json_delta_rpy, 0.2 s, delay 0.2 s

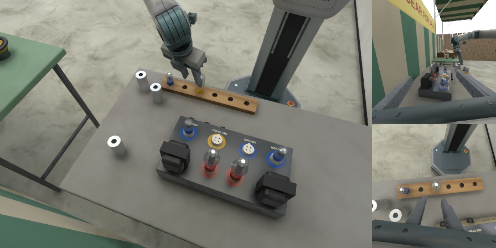R 556 -267 148, -32 4 -95, 14 99 0, 43. L 660 340 254, 32 -94 -7, -94 -33 11, 128. Base. Camera 1045 -39 701, -47 -25 -85, -44 90 -2

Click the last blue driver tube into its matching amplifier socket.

{"right": {"position": {"x": -9.1, "y": -31.5, "z": -10.2}, "rotation": {"roll": -0.5, "pitch": -0.7, "yaw": -18.1}}, "left": {"position": {"x": -0.1, "y": -0.3, "z": 0.1}}}
